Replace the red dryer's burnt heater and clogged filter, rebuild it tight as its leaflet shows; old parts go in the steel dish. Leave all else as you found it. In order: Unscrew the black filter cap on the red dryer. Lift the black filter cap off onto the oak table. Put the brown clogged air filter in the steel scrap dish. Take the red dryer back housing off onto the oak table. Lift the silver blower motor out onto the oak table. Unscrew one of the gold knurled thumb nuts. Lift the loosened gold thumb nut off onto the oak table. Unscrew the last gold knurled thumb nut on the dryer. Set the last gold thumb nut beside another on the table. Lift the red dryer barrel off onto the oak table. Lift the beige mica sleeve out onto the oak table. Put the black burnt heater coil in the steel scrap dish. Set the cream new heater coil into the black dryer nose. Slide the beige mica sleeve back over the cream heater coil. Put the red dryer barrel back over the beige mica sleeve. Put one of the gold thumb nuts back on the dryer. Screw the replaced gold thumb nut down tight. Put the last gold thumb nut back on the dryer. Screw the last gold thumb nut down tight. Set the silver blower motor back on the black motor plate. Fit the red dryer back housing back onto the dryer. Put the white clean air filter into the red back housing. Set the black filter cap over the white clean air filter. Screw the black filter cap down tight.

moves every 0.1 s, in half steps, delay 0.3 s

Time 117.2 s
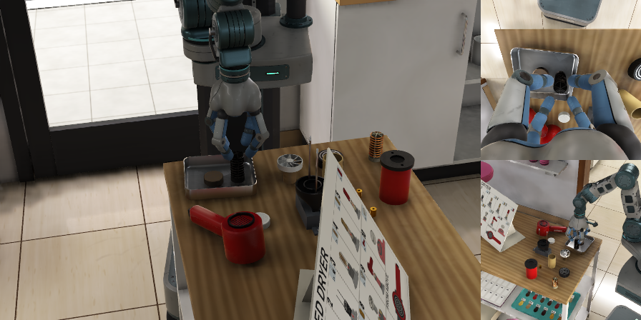C533 R492704584500600500583500445044t500468657i531500657m500531657r469500657e479591635

R602484525
R604490527500498500500
R607492527
R605496525
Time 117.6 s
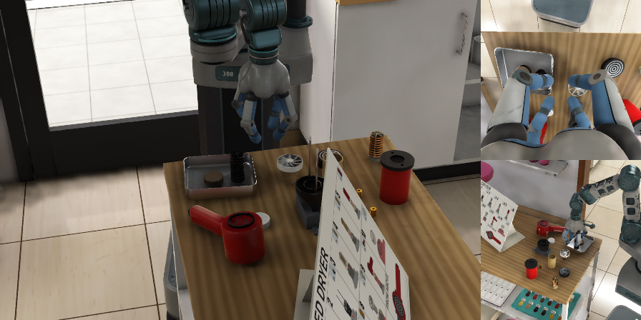C533 R508697588500600500584500446044t500468657i531500657m500532657r469500657e484589641

R605498525501498499500
R605502525
R604504527
R604506527
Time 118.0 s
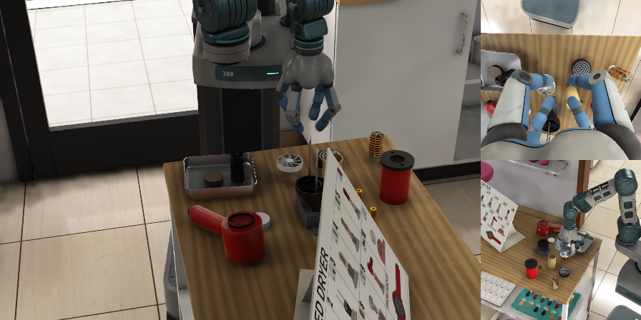C533 R531696594500600500584500446044t500468657i531500657m500532657r469500657e494589641

R602510525500498500500
R588516522
R569520518
R539522510
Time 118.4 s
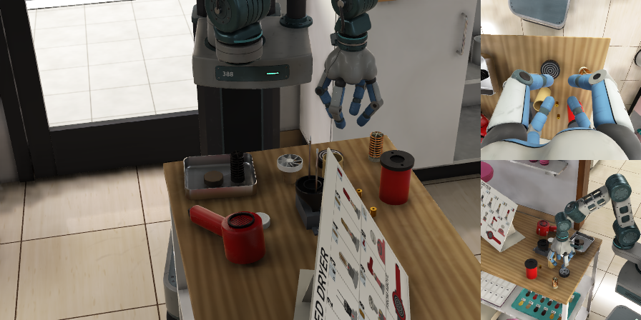C533 R553697600500600500585500447044t500468657i531500657m500532657r469500657e508590639

R514522503
R501514499
hold
hold
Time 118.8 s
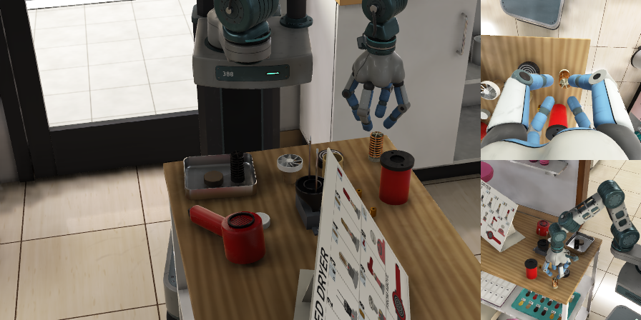C533 R566702603499600500585501448044t500468657i531500657m500532657r469500657e520593637

hold
R500500500
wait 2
R507508502
R513518502
R513532502
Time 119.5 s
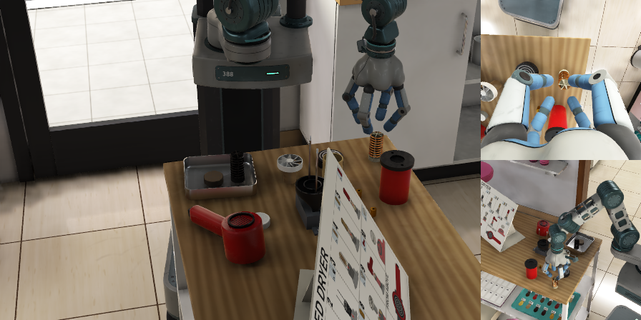C533 R566702603500600500585500448044t500468657i531500657m500532657r469500657e520593637

R506540500499498499500t500504500i497500500m500495500r504500500
R500536500
R500524500t500504500i497500500m500495500r504500500
Rt500504501i497500501m500495500r504500501
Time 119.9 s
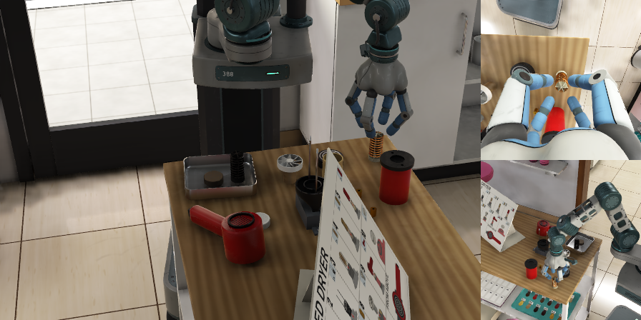C533 R568706603500600500585501448044t500468657i531500657m500532657r469500657e523595636

Rt500504500i497500500m500495500r504500500
R499500501t500505500i496500500m500495500r505500500
Rt500505500i495500500m500495500r505500500
Rt500505500m500498500r505500500
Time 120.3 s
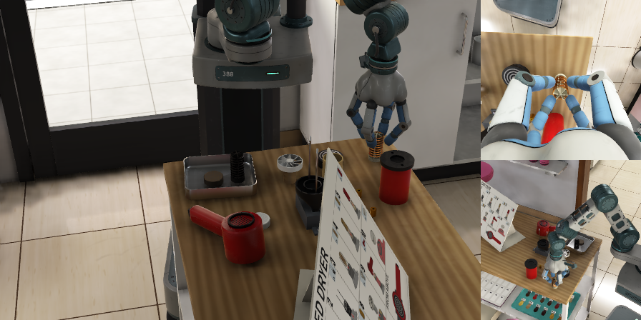C533 R568712603500600500586500448034t500473657i528500657m500526657r473500657e526597634

Rt500499500i496500501m500500499r499500500
R500500500i495500500m500500499r499500499
R500490500t500506498i494500498m500491497r508500497
R499476499t500511496i489500494m500486494r514500494
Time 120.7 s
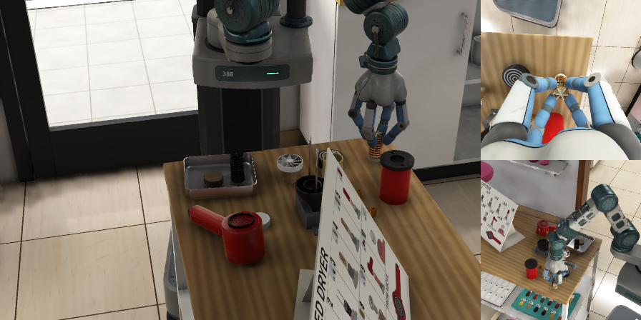C533 R568712603500600500586500448026t500478658i523500657m500523658r477500658e526596634

R493452490500502500500t500511496i488500494m500485494r516500494
R485434478i488500494
R473424465m500485493r515500493
R464422452t500511495i486500493m500483492r517500492
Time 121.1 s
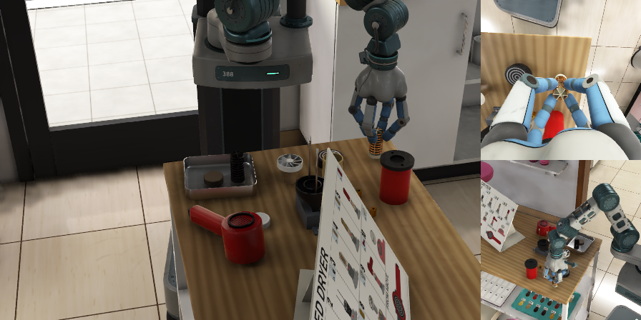C533 R567707602500600500585500448024t500479658i521500657m500521657r478500657e523595636

R454428442501502501500t500512494i484500492m500481491r519500491
R453434437t500513494i484500491m500481490r520500490
R450438434500502500500
R449440433500502500500
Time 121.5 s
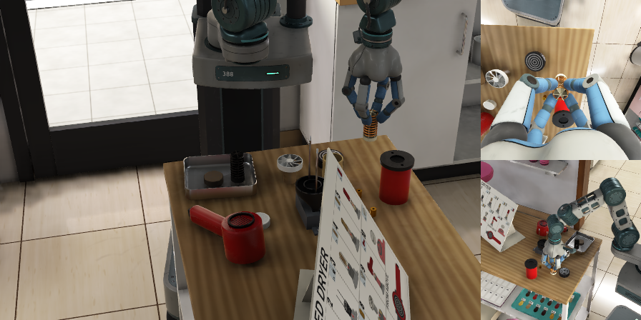C533 R562692595501600500585499448023t500479658i521500657m500521657r478500658e516592637

R447444431
R447448431
R446450430499502501500
R443452427
